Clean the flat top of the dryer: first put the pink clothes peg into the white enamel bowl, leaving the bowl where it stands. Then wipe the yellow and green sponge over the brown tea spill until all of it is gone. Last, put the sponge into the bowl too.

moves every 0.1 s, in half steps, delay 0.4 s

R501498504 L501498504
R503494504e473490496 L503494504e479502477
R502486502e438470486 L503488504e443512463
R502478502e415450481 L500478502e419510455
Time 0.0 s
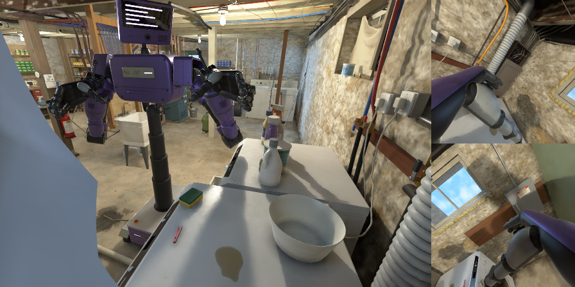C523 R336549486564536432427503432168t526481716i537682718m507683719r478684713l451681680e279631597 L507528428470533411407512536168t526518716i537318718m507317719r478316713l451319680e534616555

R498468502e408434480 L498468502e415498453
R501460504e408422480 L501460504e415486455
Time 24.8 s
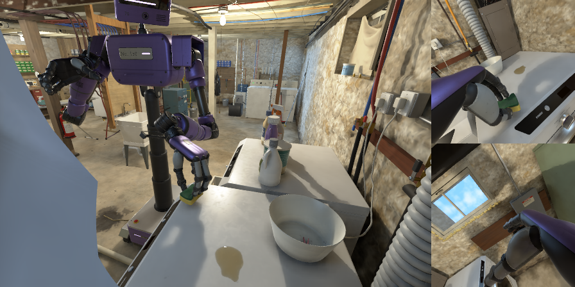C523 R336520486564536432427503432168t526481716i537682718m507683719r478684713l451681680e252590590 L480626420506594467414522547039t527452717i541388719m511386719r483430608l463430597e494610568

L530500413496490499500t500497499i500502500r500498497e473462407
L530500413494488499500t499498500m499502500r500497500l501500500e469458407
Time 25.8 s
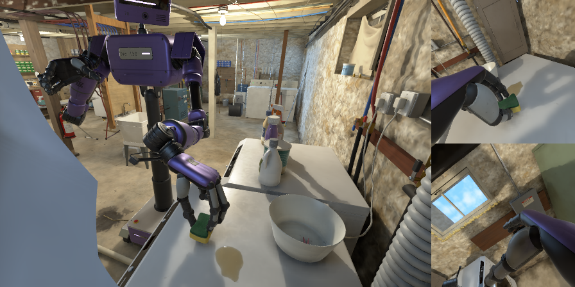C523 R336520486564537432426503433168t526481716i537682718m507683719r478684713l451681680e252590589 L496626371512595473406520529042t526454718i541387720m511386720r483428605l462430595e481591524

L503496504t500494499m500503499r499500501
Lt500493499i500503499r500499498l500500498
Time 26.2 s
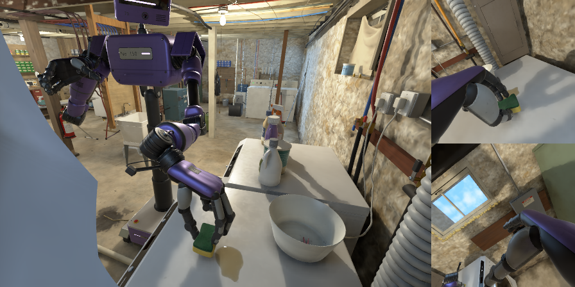C523 R336520486564536432426503432168t526481716i537682718m507683719r478684713l451681680e252590589 L499626361513595473405520525043t526456718i541387720m511386719r483429610l463431600e477583513

Ll501499497
L505506503t500495499l501500499
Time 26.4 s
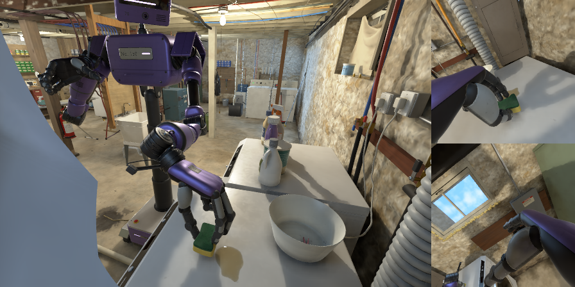C523 R336520486564536432427503432168t526481716i537682718m507683719r478684713l451681680e252590590 L499625361514595471405521525043t526455718i541387720m511386719r482429611l463431600e477583514

L510526503t500496499i500501500l501500500
L522542499500498500500r500500501l501501501
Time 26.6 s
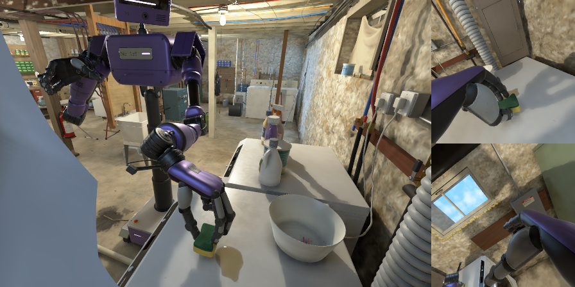C523 R336520486564536432427503432168t526481716i537682718m507683719r478684713l451681680e252590590 L499626361514594470406522525041t526454718i542388719m511386719r483428608l462430597e477584515

L535538493r500500502l501501502
L549522489
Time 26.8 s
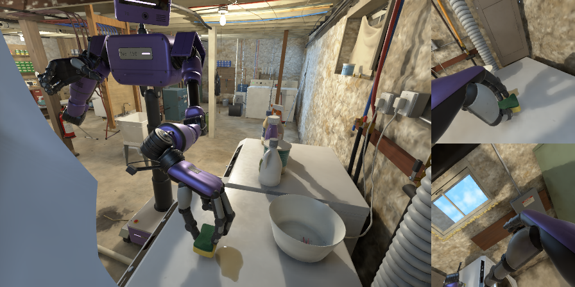C523 R336520486564536433427503432168t526481716i537682718m507683719r478684713l451681680e252590590 L499626361514594470406522524041t526454718i542388719m511386719r483428606l462430596e477584515

L559506488r500500502
L567502487t500493499i499503499r499500500e517458461
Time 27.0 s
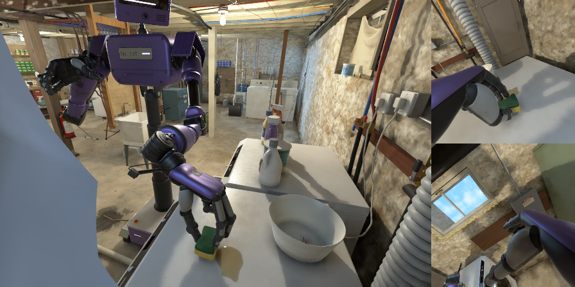C523 R336520486564536432427503432168t526481716i537682718m507683719r478684713l451681680e252590590 L501630361514595471405522524041t526454718i542388719m511386719r483428606l463430596e478584515

L567502485t500492499m500503499r499499498l500499498e517456459
L569502485r500499496l500499497e510458456
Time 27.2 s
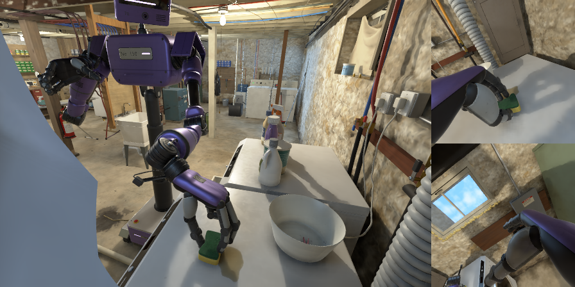C523 R336520486564536432427503432168t526481716i537682718m507683719r478684713l451681680e252590590 L505634359515595471405522524042t526455718i542388719m511386719r483429607l463430597e478584514

L565502485r500499496l501499496e506456459
L556500480r500499496l501499497e499450452
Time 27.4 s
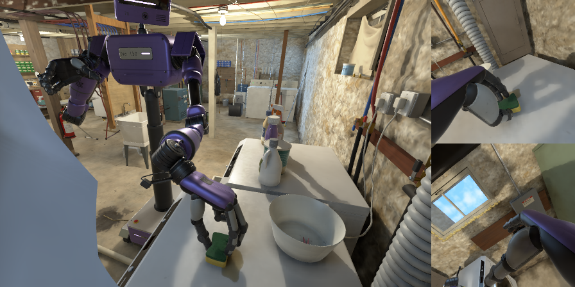C523 R336520486564536432427503432168t526481716i537682718m507683719r478684713l451681680e252590590 L511634358515595471405522524042t526455718i542387719m511386719r483429608l463431598e481582513

L531500463
L502502455t500494499i500502500
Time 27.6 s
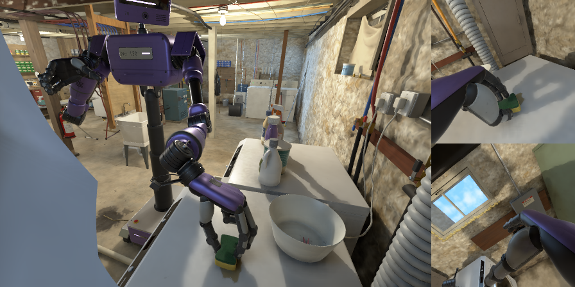C523 R336520486564536432427503432168t526481716i537682718m507683719r478684713l451681680e252590590 L519634355514595471405522524041t526454718i541388719m511386719r482428607l462430597e484579511

L475500463t501495499r500500501l501500501
L455500480t501496500i500502500m500502500r500500502l501501502
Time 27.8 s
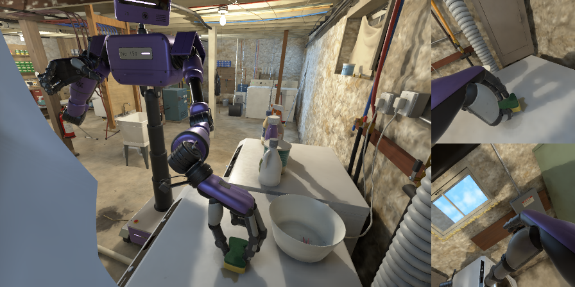C523 R336520486564536432427503432168t526481716i537682718m507683719r478684713l451681680e252590590 L525634353514595472405521524040t526454718i541388719m511386719r483428604l462429594e487577510

L442500504t501497500i500502500r500500503l501501503
L436500519r500501503l501501503
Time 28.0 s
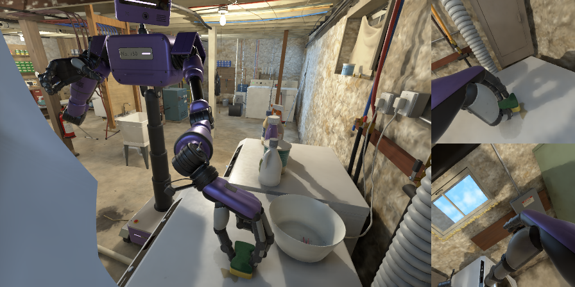C523 R337520486564536432426503432168t526481716i537682718m507683719r478684713l451681680e252590590 L528634348513595471405520524040t526453718i541388719m511386719r483427603l462429593e487573506

L435502523r500501504l501501503
L438498521t500497499r500501504l501501503
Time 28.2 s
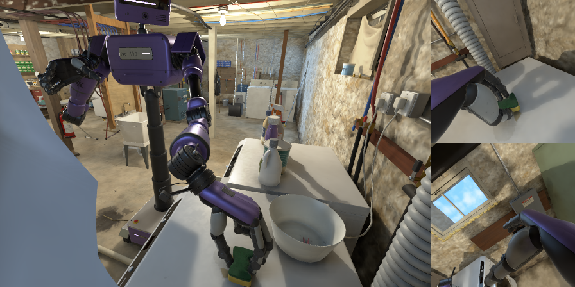C523 R336520486564536432426503432168t526481716i537682718m507683719r478684713l451681680e252590589 L524634344514595472405521524040t526453718i541387720m511386719r483428603l462429594e484567501

L448482517l500501503
L465458513r499500503l500501503
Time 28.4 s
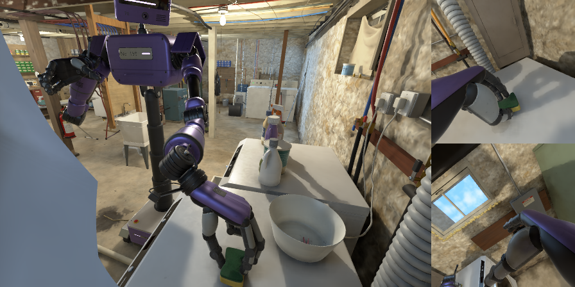C523 R337520486564536433427503432168t526481716i537682718m507683719r478684713l451681680e252590590 L518634345514595471405522524042t527454718i542387720m511385720r483428605l463429595e481568500

L493432511
L526418513r500500502
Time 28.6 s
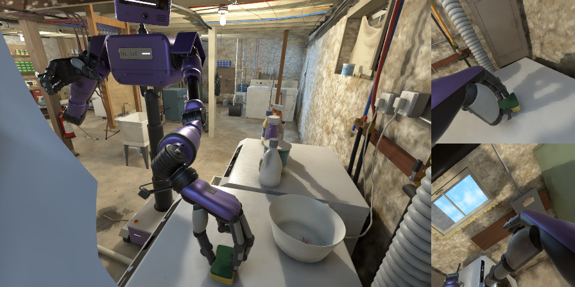C523 R337520486564536433427503432168t526481716i537682718m507683719r478684713l451681680e252590590 L511634347515594470405522523042t527454718i542387720m511385720r483429608l463430597e478572503

L559422516l501500501
L579432519
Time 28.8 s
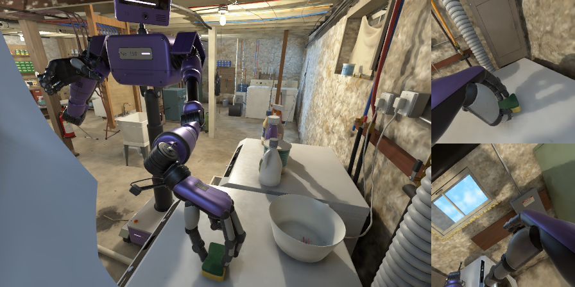C523 R336520485564536433427503432168t526481716i537682718m507683719r478684713l451681680e252590590 L505632348515594469406523523043t526455718i542387720m511386720r483429610l463431599e476574505

L590436522r500500501e542470482
L592438524e544468482
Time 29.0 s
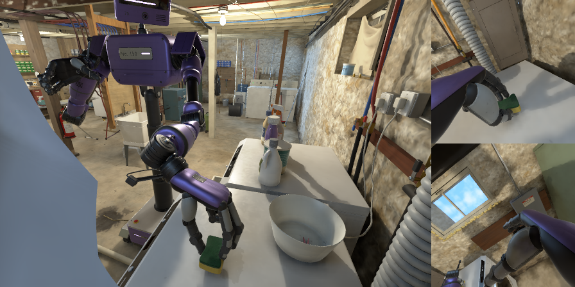C523 R336520486564536433427503432168t526481716i537682718m507683719r478684713l451681680e252590590 L506623349516594469406523523043t526456718i542387720m511386720r482429611l462431601e476575505

L595442527e542470484
L597450527
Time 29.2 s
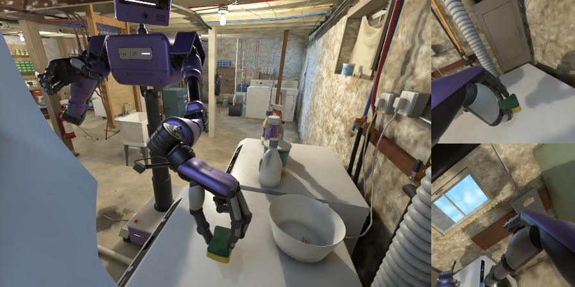C523 R336520486565536433427503432168t526481716i537682718m507683719r478684713l451681680e252590590 L513615351515594470406523523043t526455718i542387720m511386720r483429612l463431601e480575506

L601462527l500500501
L603474526
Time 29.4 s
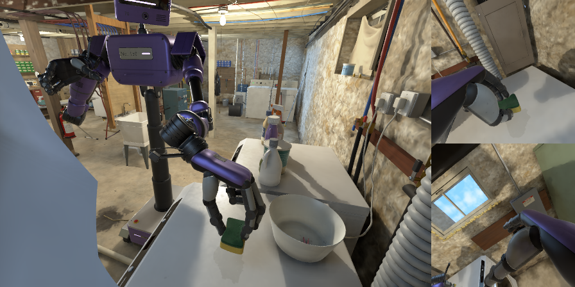C523 R337520486565536433427503432168t526481716i537682718m507683719r478684713l451681680e251590590 L522609353515594470406522524043t526455718i542387720m511386720r483429612l463431602e487574507

L605482528
L603490530l501500500
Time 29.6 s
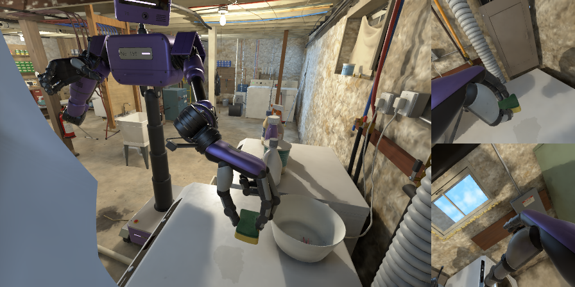C523 R336520486565536433427503432168t526481716i537682718m507683719r478684713l451681680e251590590 L533603356514594470405522524043t526455718i542387720m511386720r483429613l463431602e493574508

L599494531500498498500
L588496526
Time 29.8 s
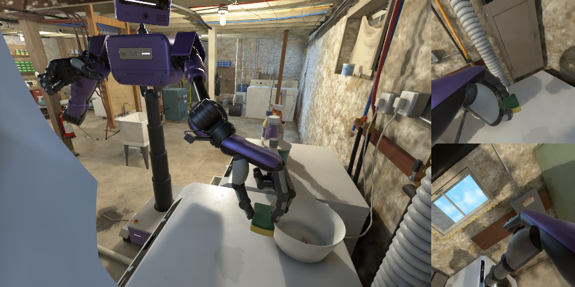C523 R336520486564536433427503432168t526481716i537682718m507683719r478684713l451681680e251590590 L544599359514594470405522524043t526455718i542387720m511386720r483429613l462431602e500573510

L569500521e521478491
L542500514
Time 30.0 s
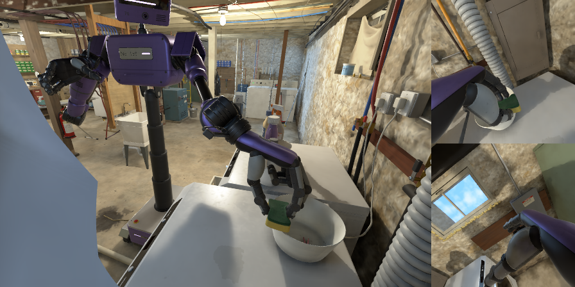C523 R336520486564536433427503432168t526481716i537682718m507683719r478684713l451681680e252590590 L556598361514595471405521525043t526455718i542387720m511386720r483429613l462431602e506572512

L517498510
hold
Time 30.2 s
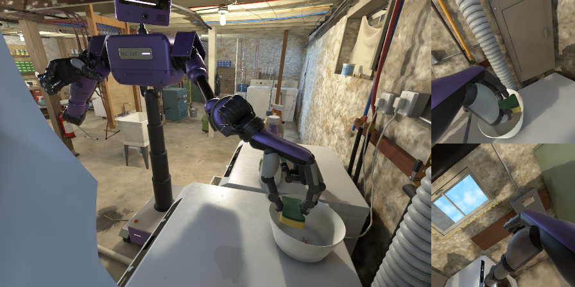C523 R337520486564536433427503432168t526481716i537682718m507683719r478684713l451681680e252590590 L567597364514595471405521524043t526455718i542387720m511386720r483429613l463431602e511571514

L499496504
hold
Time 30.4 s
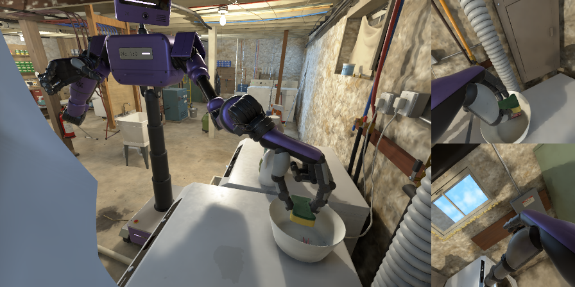C523 R337520486564536433427503432168t526481716i537682718m507683719r478684713l451681680e252590590 L573598366513595471405521524043t526455718i542387720m511386720r483429613l463431602e516570516

hold
hold
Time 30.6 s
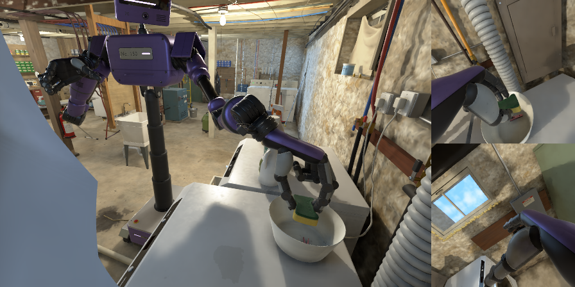C523 R337520486564536432427503432168t526481716i537682718m507683719r478684713l451681680e252590590 L575598366514595471405521524043t526455718i542387720m511386720r483429613l463431602e517570517

L501500504
hold
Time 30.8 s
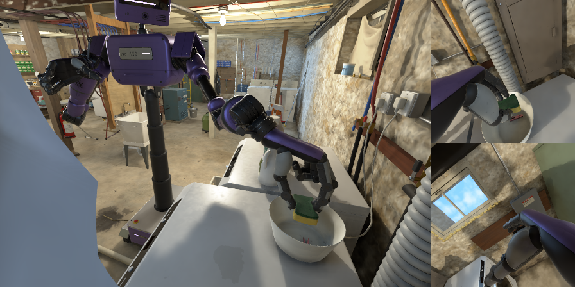C523 R336520486564536432427503432168t526481716i537682718m507683719r478684713l451681680e252590590 L574597366515594471405522524043t526455718i542387720m511386720r483429613l463431602e517570517

hold
hold
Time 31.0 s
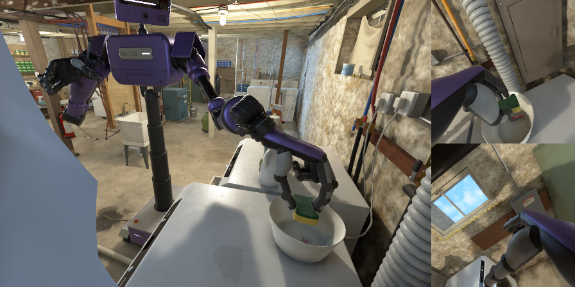C523 R337520486564536432427503432168t526481716i537682718m507683719r478684713l451681680e252590590 L575598366515594471405522524043t526455718i542387720m511386720r483429613l463431602e517570517

L505524503
L508552501
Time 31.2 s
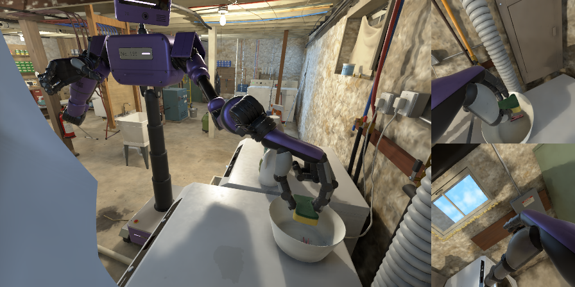C523 R336520486564536432427503432168t526481716i537682718m507683719r478684713l451681680e252590590 L574598366515595471405522524043t526455718i542387720m511386720r483429613l463431602e517570517

L512574498
L512580498
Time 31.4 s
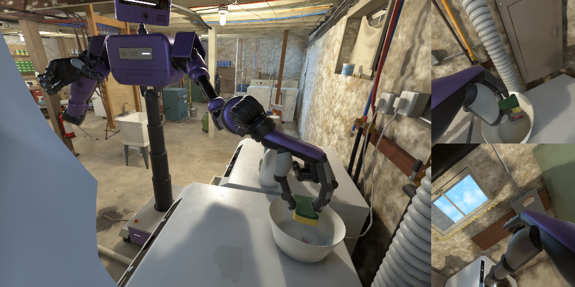C523 R337520486564536433427503432168t526481716i537682718m507683719r478684713l451681680e252590590 L575598366515594471405522524043t526455718i542387720m511386720r483429613l463431602e517571517

L510580501498500500500
L508572503
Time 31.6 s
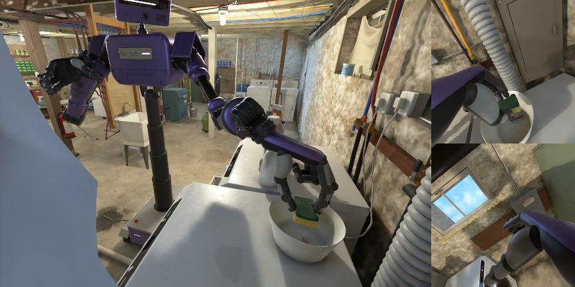C523 R336520486564536432427503432168t526481716i537682718m507683719r478684713l451681680e252590590 L575601366515595471405522524043t526455718i542387720m511386720r483429613l463431602e517571517

L507554505
L505540505
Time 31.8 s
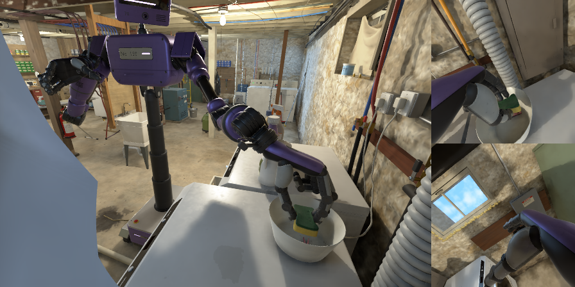C523 R336520486564536432427503432168t526481716i537682718m507683719r478684713l451681680e252590590 L577610365514595472405521524043t526455718i542387720m511386720r483429613l463431602e516572517

L505532503
L503528504
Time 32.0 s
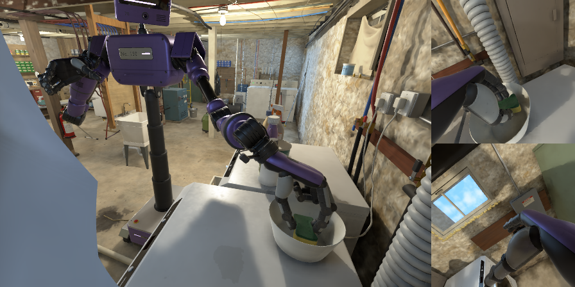C523 R336520486564536432427503432168t526481716i537682718m507683719r478684713l451681680e252590589 L578619365514595472405521524043t526455718i542387720m511386720r483429613l463431602e515573518

L501516506
hold
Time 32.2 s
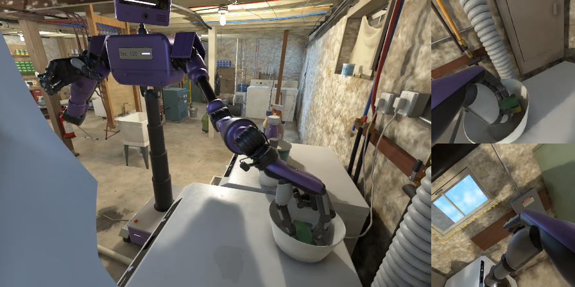C523 R336520486564536432427503432168t526481716i537682718m507683719r478684713l451681680e252590589 L578625365514595471405521524043t526455718i542387720m511386720r483429613l463431602e515574518

hold
Lt500497500i500500499m500501500r500500501
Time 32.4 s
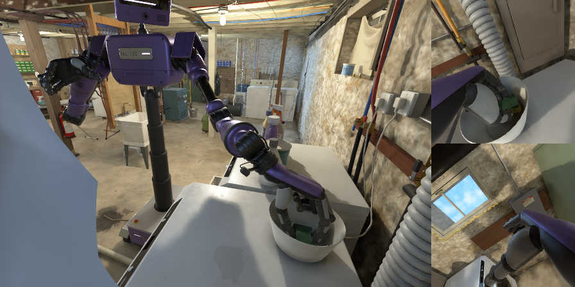C523 R336520486564536432427503432168t526481716i537682718m507683719r478684713l451681680e252590589 L579628364514595471405521524043t526455718i542387720m511386720r483429613l463431602e514574519

Lt500504500i500492500m500493500l500500501
Lt500510500i500484500m500485500r500501502l500500502
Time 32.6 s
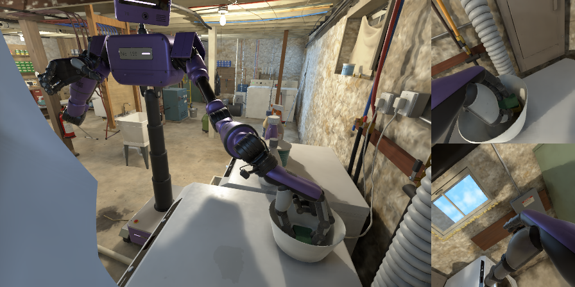C523 R336520486564536432427503432168t526481716i537682718m507683719r478684713l451681680e252590590 L579630365514595471405522524043t527455718i542387720m511386720r483429613l463431602e514575519

Lt500511499i500483500m500484499r500501502
Lt500509499i500488499m500488499
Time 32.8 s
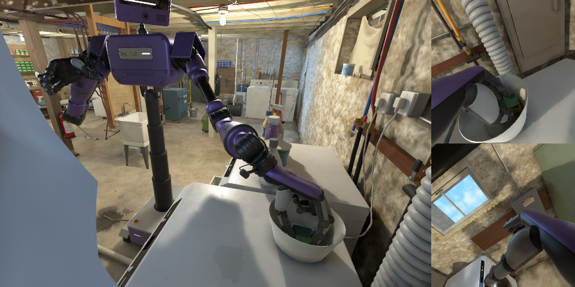C523 R336520486564536432427503432168t526481716i537682718m507683719r478684713l451681680e252590590 L579630365514595471405522524043t527455718i542387720m511386720r483429613l463431602e514575519

Lt500505500m500495500
Lt500501500i500499500m500499500
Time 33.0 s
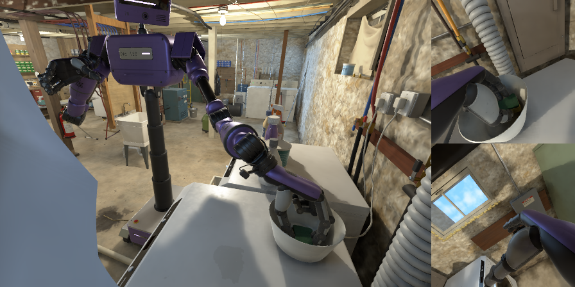C523 R336520486564536432427503432168t526481716i537682718m507683719r478684713l451681680e252590590 L579630365514595471405522524051t526459718i542382720m511381720r483429614l463432603e514575519

Lm500501500
L501494504
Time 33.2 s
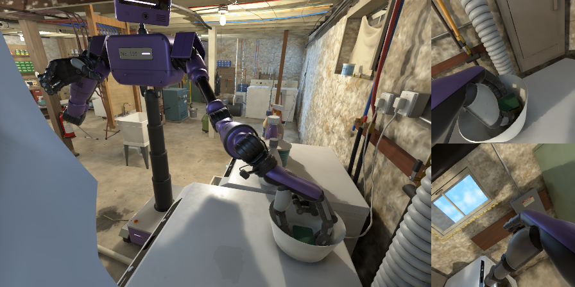C523 R336520486564536432427503432168t526481716i537682718m507683719r478684713l451681680e252590590 L579630365514595471405522524069t526466718i542371720m511370719r483430615l462432604e514575519

L501488504
L501478504
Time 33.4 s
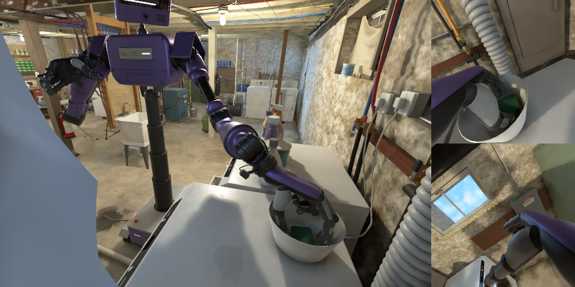C523 R336520486564536432427503432168t526481716i537682718m507683719r478684713l451681680e252590590 L579630365514595471405522524076t526469718i542367719m511367719r483430615l462432604e514575519

L499472504
L495456505e494474471
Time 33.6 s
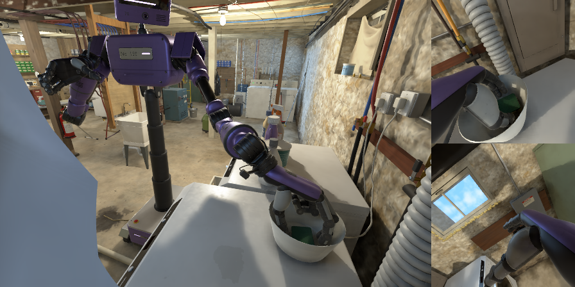C523 R336520486564536432427503432168t526481716i537682718m507683719r478684713l451681680e252590590 L579630365514595471405522524075t526468718i542368719m511367719r483430615l462432604e514575519

L491432505
L487412510
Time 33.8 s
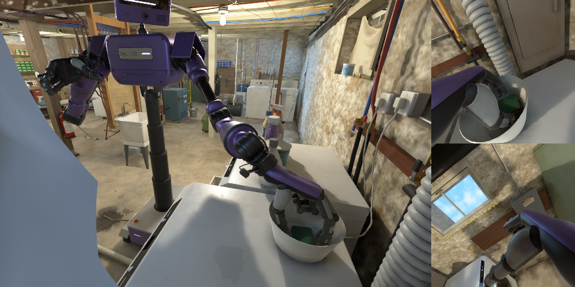C523 R337520486564536432427503432168t526481716i537682718m507683719r478684713l451681680e252590590 L579628365514595471405522524074t526468718i542368720m511368719r483430615l462432604e514575519

L484398512
L479398523
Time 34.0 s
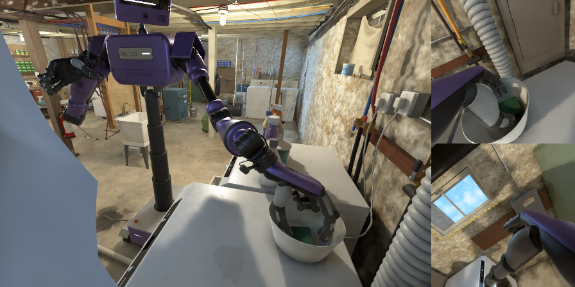C523 R337520486564536433427503432168t526481716i537682718m507683719r478684713l451681680e252590590 L578625365514594471405522524074t526468718i542368720m511368719r483430615l462432604e514575519

L471408540
L464426559
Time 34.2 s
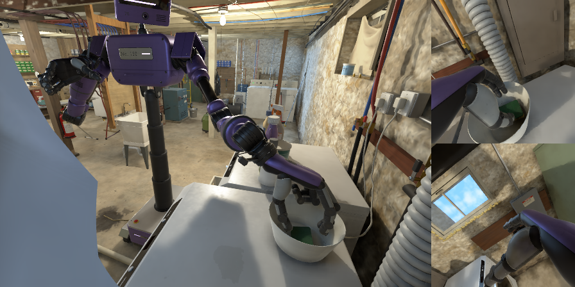C523 R337520486564536433427503432168t526481716i537682718m507683719r478684713l451681680e252590590 L577616365515594470405523523074t526468718i542368720m511368719r483430615l462432604e516574520

L460440576e499510510
L459450582
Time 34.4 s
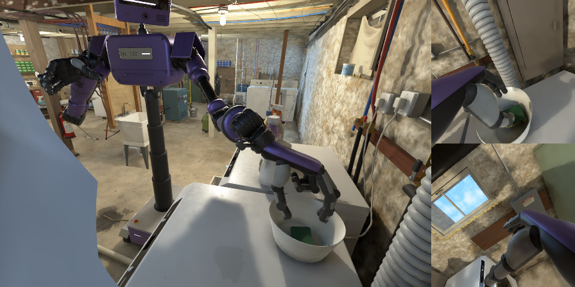C523 R336520486564536433427503432168t526481716i537682718m507683719r478684713l451681680e252590590 L575605367515594469405523523074t526468718i542368720m511368719r483430615l462432604e516574519

L461454582
L467462569
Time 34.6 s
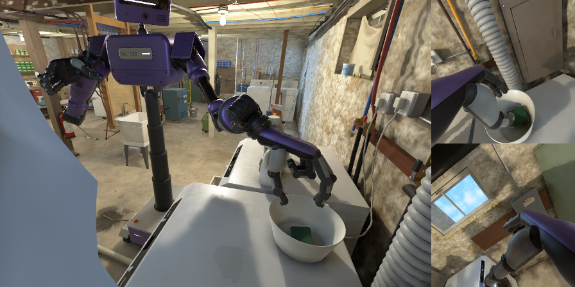C523 R337520486565536433427503432168t526481716i537682718m507683719r478684713l451681680e252590590 L571595372515594469406523523074t526468718i542368720m511368719r483430615l462432604e517574521

L475472550
L486486530
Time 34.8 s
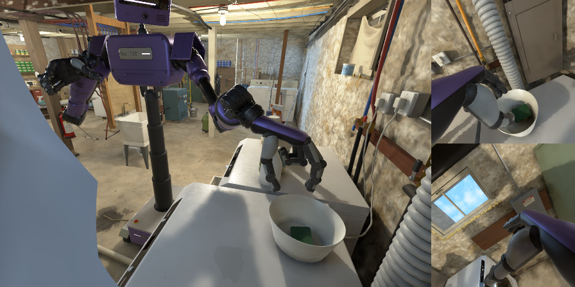C523 R337520486565536433427503432168t526481716i537682718m507683719r478684713l451681680e252590590 L567588381516593468406524523074t526468718i542368720m511368719r483430615l462432604e519578526

L496496513
hold
